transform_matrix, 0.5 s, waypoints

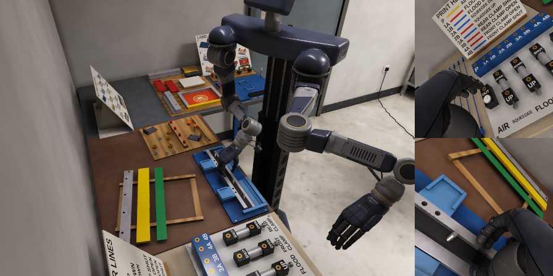R 262 4 53, 1 -1 -100, 93 -36 1, 30, tips 15 24 125, 23 69 125, 7 69 125, -10 41 65, -21 40 57. L 402 560 273, 0 0 -100, -92 38 0, 96, tips 15 12 123, 21 -106 124, 4 -106 125, -13 -107 122, -28 -104 102. Base. Camera 1061 641 1014, -58 -55 -60, -69 73 -1
right matrix: 0.359 0.933 0.006 0.262 0.933 -0.359 -0.006 0.004 -0.003 0.008 -1.000 0.053; gripper: 0.030; thumb: 0.015 0.024 0.125; index: 0.023 0.069 0.125; middle: 0.007 0.069 0.125; ring: -0.010 0.041 0.065; little: -0.021 0.040 0.057
left matrix: -0.384 -0.923 -0.004 0.402 -0.923 0.384 -0.003 0.560 0.004 0.002 -1.000 0.273; gripper: 0.096; thumb: 0.015 0.012 0.123; index: 0.021 -0.106 0.124; middle: 0.004 -0.106 0.125; ring: -0.013 -0.107 0.122; little: -0.028 -0.104 0.102
base: 0.000 0.000 0.000

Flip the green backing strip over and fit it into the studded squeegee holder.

right matrix: 0.389 0.921 0.005 0.295 0.921 -0.389 -0.008 -0.010 -0.005 0.008 -1.000 0.070; gripper: 0.045; thumb: 0.015 0.017 0.125; index: 0.023 0.077 0.125; middle: 0.007 0.077 0.125; ring: -0.010 0.041 0.067; little: -0.022 0.040 0.059
